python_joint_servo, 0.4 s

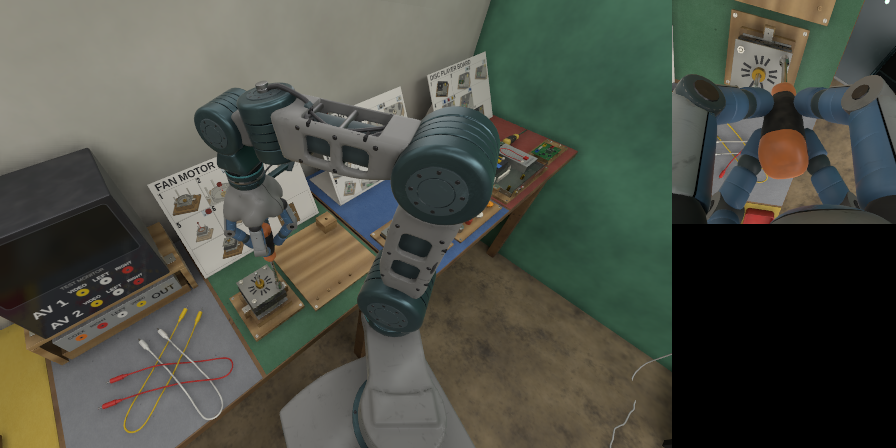R joints 21 -64 -10 111 0 80 -124, 416 130 1089, 0 0 -100, -97 22 0, 29, tips 0 -25 157, 24 0 157, 0 24 157, -24 0 157. Torso joints 592. Base. Camera 13 134 1562, 62 -24 -75, -37 -93 0
arm.servo_j([0.366, -1.121, -0.177, 1.934, -0.005, 1.388, -2.157])
arm.gripper.move(0.029)
arm.move_thumb(0.000, -0.025, 0.157)
arm.move_index(0.024, 0.000, 0.157)
arm.move_middle(0.000, 0.024, 0.157)
arm.move_ring(-0.024, 0.000, 0.157)
torso.move(0.592)
base.move(0.000, 0.000, 0.000)

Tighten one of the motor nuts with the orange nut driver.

arm.servo_j([0.299, -1.030, -0.216, 1.971, -0.012, 1.387, -1.458])
arm.gripper.move(0.013)
arm.move_thumb(0.000, -0.016, 0.153)
arm.move_index(0.009, 0.000, 0.150)
arm.move_middle(0.000, 0.008, 0.150)
arm.move_ring(-0.009, 0.000, 0.150)
